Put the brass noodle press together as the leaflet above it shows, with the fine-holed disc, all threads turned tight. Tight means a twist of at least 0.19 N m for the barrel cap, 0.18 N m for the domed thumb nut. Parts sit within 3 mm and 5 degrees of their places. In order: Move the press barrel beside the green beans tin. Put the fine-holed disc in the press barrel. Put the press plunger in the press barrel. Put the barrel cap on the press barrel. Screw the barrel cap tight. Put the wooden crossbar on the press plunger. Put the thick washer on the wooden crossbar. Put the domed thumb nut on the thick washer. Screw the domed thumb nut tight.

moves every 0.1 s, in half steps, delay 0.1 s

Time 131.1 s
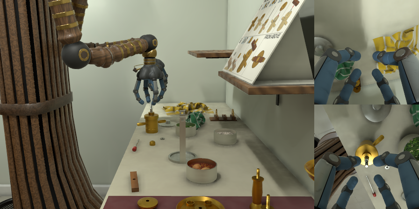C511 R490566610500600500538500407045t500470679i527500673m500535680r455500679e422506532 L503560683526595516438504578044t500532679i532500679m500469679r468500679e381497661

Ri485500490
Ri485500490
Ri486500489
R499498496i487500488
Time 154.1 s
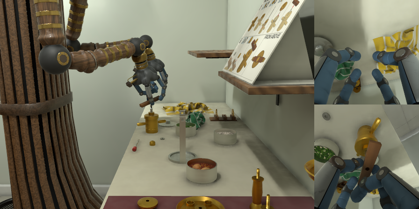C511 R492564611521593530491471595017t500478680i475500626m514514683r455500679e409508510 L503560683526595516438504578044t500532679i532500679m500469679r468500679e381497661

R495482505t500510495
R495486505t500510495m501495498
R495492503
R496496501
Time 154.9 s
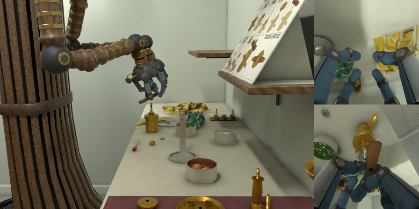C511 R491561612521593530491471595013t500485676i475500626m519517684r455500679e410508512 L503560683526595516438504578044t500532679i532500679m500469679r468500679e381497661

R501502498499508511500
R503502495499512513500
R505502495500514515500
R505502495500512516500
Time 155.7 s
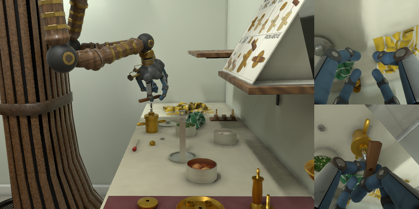C511 R493563611506596527513472595013t500485676i475500626m519517684r455500679e413508521 L503560683526595516438504578044t500532679i532500679m500469679r468500679e381497661

R503502495500512515500
R503504495499512513500
R501504496500508508500
R499506498
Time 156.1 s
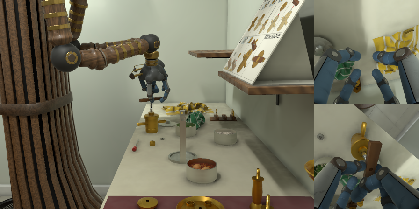C511 R493564610499596527524474594013t500485676i475500626m519517684r455500679e415507525 L503560683526595516438504578044t500532679i532500679m500469679r468500679e381497661

R499506498501500502500
hold
R498500499
hold
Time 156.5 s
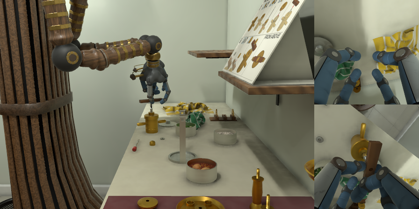C511 R493565610497596527525475593012t500485676i475500626m519517684r455500679e415507525 L503560683526595516438504578044t500532679i532500679m500469679r468500679e381497661

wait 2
R497498497
hold
R499500496
R499502496
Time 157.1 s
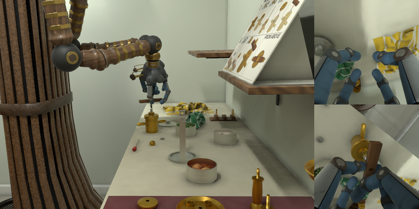C511 R493565610497596527525475593012t500485676i475500626m519517684r455500679e415507525 L503560683526595516438504578044t500532679i532500679m500469679r468500679e381497661

R497504497
R498506499
R498506499
R498504499
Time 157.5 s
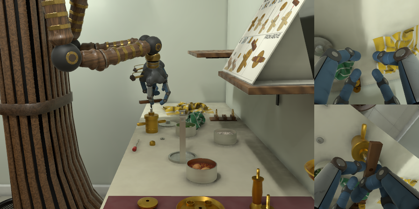C511 R493566610497596527525475593012t500485676i475500626m519517684r455500679e415507525 L503560683526595516438504578044t500532679i532500679m500469679r468500679e381497661

R498502499
hold
hold
R498502499
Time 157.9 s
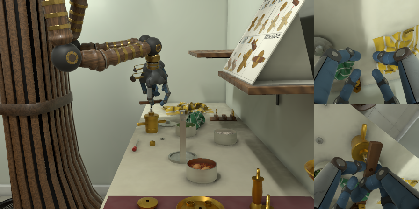C511 R493567610497596527525475593012t500485676i475500626m519517684r455500679e415507525 L503560683526595516438504578044t500532679i532500679m500469679r468500679e381497661

R498506499
R498510499
R499512498
R499514498
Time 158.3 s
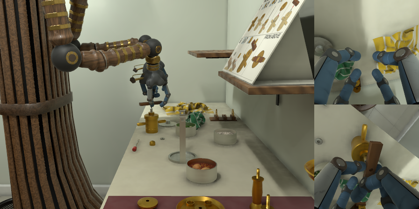C511 R493569610497596527525475593012t500485676i475500626m519517684r455500679e415507525 L503560683526595516438504578044t500532679i532500679m500469679r468500679e381497661

R498514499
R497512497
R497510497
R498508499
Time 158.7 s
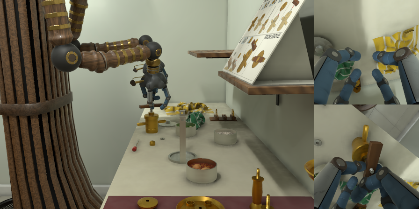C511 R493572610497596527525475593012t500485676i475500626m519517684r455500679e415508524 L503560683526595516438504578044t500532679i532500679m500469679r468500679e381497661

hold
R498500499
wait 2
Rt500495500m500504501
Rt500494500m494504502
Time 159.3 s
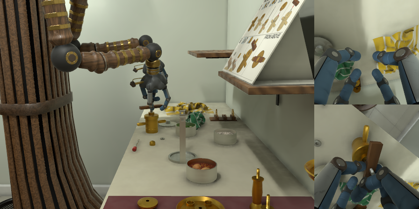C511 R493573610497596527525475593013t500485676i475500626m519518684r455500679e415508524 L503560683526595516438504578044t500532679i532500679m500469679r468500679e381497661

Rt500494501
Rt500494501m494504502
Rt500493501m493504501
Rt500492501m493504501
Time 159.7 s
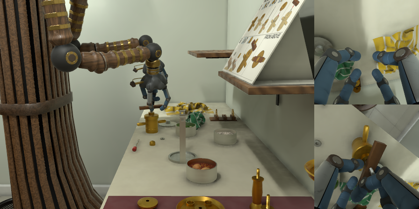C511 R493573610497596527525475593026t500476677i475500626m511522686r455500679e415508524 L503560683526595516438504578044t500532679i532500679m500469679r468500679e381497661

Rt500492502m493504501
Rm493504501
Rm495504501
Rm496504501
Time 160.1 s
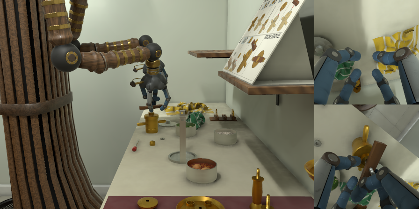C511 R493573610497596527525475593038t500469679i475500626m502527687r455500679e415508524 L503560683526595516438504578044t500532679i532500679m500469679r468500679e381497661

Rt500499500m498504500
Rm499504500
Rm499508500
R499494498m500508500
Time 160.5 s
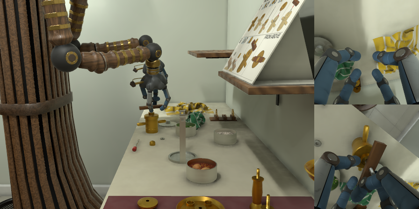C511 R493573610497596527525475593044t500468679i475500626m500532687r455500679e415508524 L503560683526595516438504578044t500532679i532500679m500469679r468500679e381497661

R499488498m500508500
R498476499m500508500
R498466499m500508499
R498460499m500508499
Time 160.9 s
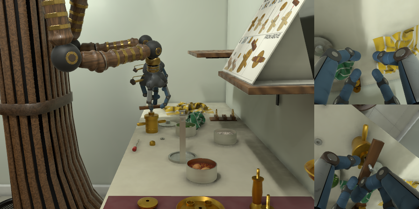C511 R493569610497596527525474593054t500468679i475500626m500541687r455500679e415508524 L503560683526595516438504578044t500532679i532500679m500469679r468500679e381497661

R498458499m500508499
R498464499m500508499
R498474501m500508498
R498488501m500506498
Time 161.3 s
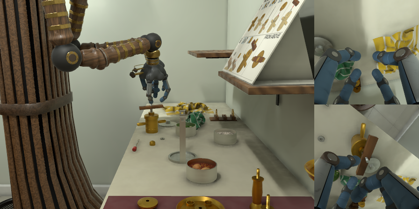C511 R493561610497596527525474593063t500468679i475500626m500550685r455500679e415507525 L503560683526595516438504578044t500532679i532500679m500469679r468500679e381497661

R498496499m500502498
Rm500498497
Rm500496497
Rm500495497 Li501500500m500499500r499500500
Rm500495497 Lt500511504i517500505m500488504r483500505
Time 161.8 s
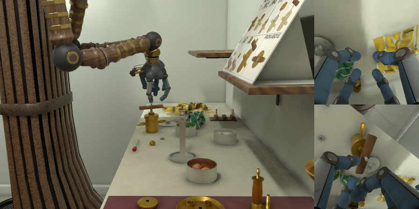C511 R493561610497596527525475593062t500468679i475500626m500549681r455500679e415507525 L503560683526595516438504578044t500532679i532500679m500469679r468500679e381497661

Lt500535507i556500506m500463507r454500508
Lt500563504i585500495m500439504r414500495
Lt500560497i585500482m499435496r413500482
Lt500542493i564500473m499454493r432500472
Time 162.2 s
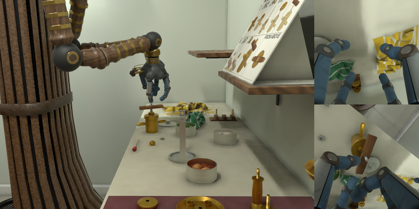C511 R493561610497596527525475593058t500468679i475500626m500545679r455500679e415507525 L503560683526595516438504578135t500579686i596500684m501424686r407500685e381497661

Lt500522494
Lt500510497i517500487r483500487
Lr492500493
Lt500500499r496500497
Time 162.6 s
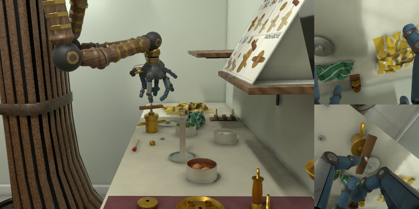C511 R493561610497596527525475593058t500468679i475500626m500545679r455500679e415507525 L503560683526595516438504578195t500611679i644500660m500391679r357500660e381497661

R497498495 L498498494t500490500m500504500
R497494488 L499500488500498500500t500486500m500510499
R495490474498502499500 L498502478498498501500t500488500m500511499
R492486453495502495500 L496502462496496501500t500492500m500510500
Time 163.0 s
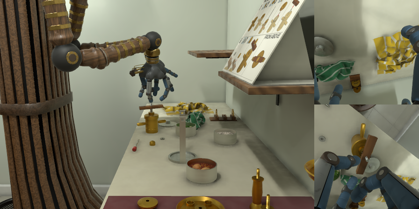C511 R493560608497596527525475593058t500468679i475500626m500545679r455500679e415508523 L503561682526595516437504578182t500600679i645500658m500398679r354500657e381497660

R488486431492500494500 L497502447496494501500t500495500m500511500
R483488405490502492500 L497500433497492503500t500495500m500512500
R483492387488502493500e475500412 L499496424495492503500t500495500m500511500
R483496378488502493500 L497492418493492504500t500493500m500512500
